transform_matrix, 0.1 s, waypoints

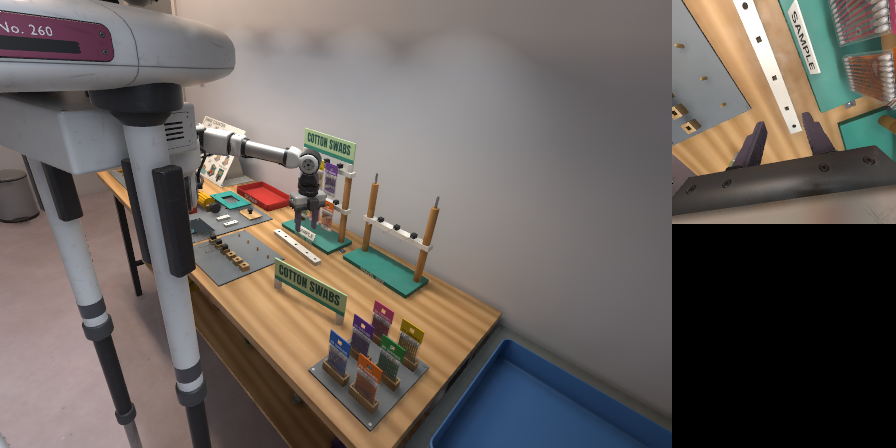R 674 -73 893, -1 0 -100, 87 -49 0, 50. Base. Camera -168 -572 1404, 81 37 -45, 46 -88 10
matrix: 0.491 0.871 -0.005 0.674 0.871 -0.491 -0.003 -0.073 -0.005 -0.003 -1.000 0.893; gripper: 0.050
base: 0.000 0.000 0.000

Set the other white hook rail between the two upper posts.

matrix: 0.367 0.930 -0.005 0.687 0.930 -0.367 -0.003 -0.049 -0.005 -0.003 -1.000 0.870
